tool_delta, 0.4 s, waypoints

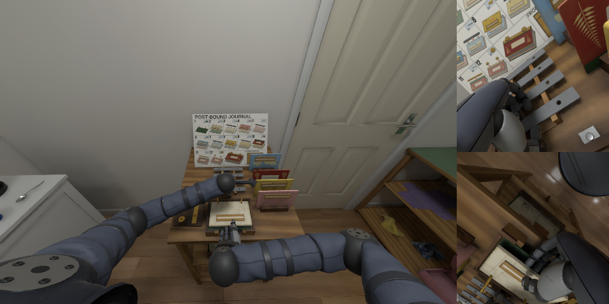R 20 567 265, 2 27 96, 10 96 -28, 15, tips 15 31 124, 21 62 126, 4 60 125, -13 59 121, -28 60 109. L 3 610 462, 0 100 5, 3 5 -100, 15, tips 17 -25 106, 17 -68 108, 6 -43 74, -10 -40 66, -21 -39 59. Base. Camera 631, 0 63 78, 100 0 0

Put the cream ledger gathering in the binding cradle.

R500505480500500514499t500501500i500499500m500501500r500502500l501503500 L500500505500500500501t500500500i500500500m500500500r500500499l500500500 B500500500
